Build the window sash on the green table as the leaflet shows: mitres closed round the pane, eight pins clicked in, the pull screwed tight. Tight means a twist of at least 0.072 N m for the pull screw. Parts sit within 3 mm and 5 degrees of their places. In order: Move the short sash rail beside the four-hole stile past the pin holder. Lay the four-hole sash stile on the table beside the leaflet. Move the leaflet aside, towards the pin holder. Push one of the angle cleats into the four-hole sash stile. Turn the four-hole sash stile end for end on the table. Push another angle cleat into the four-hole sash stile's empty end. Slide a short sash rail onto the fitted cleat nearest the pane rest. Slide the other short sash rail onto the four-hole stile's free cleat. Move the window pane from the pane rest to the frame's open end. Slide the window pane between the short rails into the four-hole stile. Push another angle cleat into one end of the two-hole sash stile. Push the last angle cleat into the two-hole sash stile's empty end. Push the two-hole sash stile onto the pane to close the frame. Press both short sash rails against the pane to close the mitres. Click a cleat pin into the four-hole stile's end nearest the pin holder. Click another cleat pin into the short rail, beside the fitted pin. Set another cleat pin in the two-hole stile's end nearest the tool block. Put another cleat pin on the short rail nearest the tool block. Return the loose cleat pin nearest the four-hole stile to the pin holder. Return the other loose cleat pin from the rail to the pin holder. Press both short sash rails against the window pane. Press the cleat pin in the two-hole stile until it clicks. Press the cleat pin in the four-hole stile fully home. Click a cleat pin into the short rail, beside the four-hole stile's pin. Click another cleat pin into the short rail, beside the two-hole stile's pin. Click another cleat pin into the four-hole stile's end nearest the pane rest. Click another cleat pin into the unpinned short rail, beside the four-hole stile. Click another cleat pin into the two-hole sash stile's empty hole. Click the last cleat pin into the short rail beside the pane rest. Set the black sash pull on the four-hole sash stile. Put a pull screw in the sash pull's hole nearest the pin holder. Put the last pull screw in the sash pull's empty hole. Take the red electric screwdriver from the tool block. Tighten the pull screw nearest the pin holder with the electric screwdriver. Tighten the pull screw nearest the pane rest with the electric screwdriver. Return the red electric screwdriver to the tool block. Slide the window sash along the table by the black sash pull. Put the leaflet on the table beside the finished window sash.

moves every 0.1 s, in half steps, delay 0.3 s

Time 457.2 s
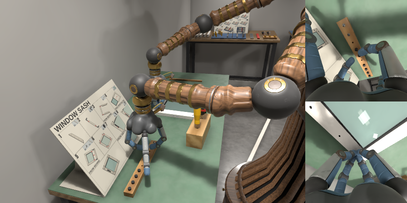C527 R500652538500600499475499403000t500489680i512499680m501508681r488499681e576557607 L488648436500600501600500505022t500521663i646500658m500479663r354500657e577567380

hold
Rt500507496i491501495m500491496r510501495
R504510506t500502499i497500499m500497499r503500499
R504500506t500499500i501500500m500501499r499500500
R504488504t500499500i501500500m500502499r499500500e494488500
R504474504t500498499i502500499m500502499r499500499
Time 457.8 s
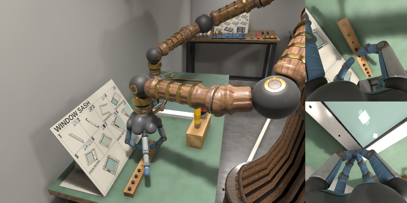C527 R500652538500600499475499403000t500489681i512498681m501508681r489499681e576557606 L488648436500600501600500505022t500521663i646500658m500479663r354500657e577567381

R504462502t500497499i503501499m500505499r498500499
R504462502t500494499i507501499m500509499r494501499
R504476500t500492499i508501499m499511499r491501498
Ri506501499r493501499
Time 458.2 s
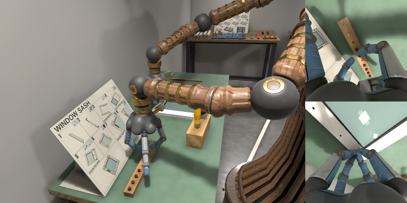C527 R500649538500600500474500403004t500486681i514498681m501510680r486499681e576555608 L488648436500600501600500505022t500521663i646500658m500479663r354500657e577567380

R502500502i503501499
Rm500502500
hold
hold
